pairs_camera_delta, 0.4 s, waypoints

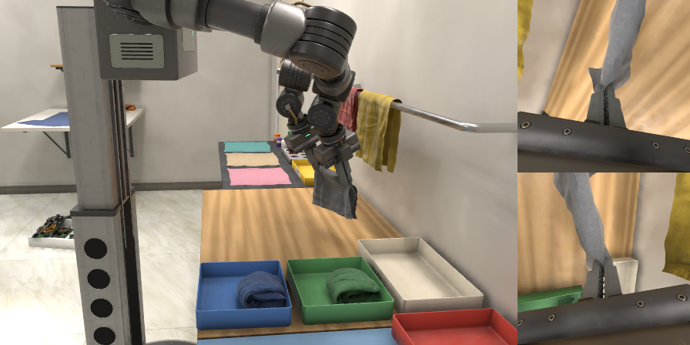R 231 17 1150, 34 80 48, 84 -50 22, 4. L 173 -20 1278, 41 85 34, -84 50 -23, 3. Base. Camera 537, 1 -96 -28

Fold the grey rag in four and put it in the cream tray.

R: position x=+0 y=+0 z=+0 rotation rx=+0.0 ry=+0.1 rz=+0.0 grip=-4 | L: position x=+0 y=+0 z=+0 rotation rx=+0.1 ry=+0.0 rz=+0.0 grip=-3 | base forward=+0 left=+0 turn_left=-3.8
